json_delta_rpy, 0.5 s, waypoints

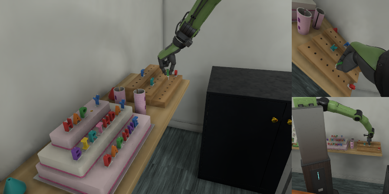R 85 -707 102, -10 -7 -99, 93 -36 -7, 0, tips 15 35 125, 16 55 126, 6 44 68, -10 40 60. Base. Camera 333 184 478, -14 -87 -48, -98 18 -4

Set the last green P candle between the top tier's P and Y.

{"arm": {"position": {"x": 103.6, "y": 74.5, "z": 7.2}, "rotation": {"roll": 0.8, "pitch": 3.1, "yaw": 17.1}, "thumb": {"thumb_x": 0.6, "thumb_y": 9.4, "thumb_z": -3.1}, "index": {"index_x": 1.2, "index_y": -9.1, "index_z": -3.0}, "middle": {"middle_x": 0.0, "middle_y": 1.1, "middle_z": -3.0}, "ring": {"ring_x": 0.0, "ring_y": 1.4, "ring_z": -1.9}}}
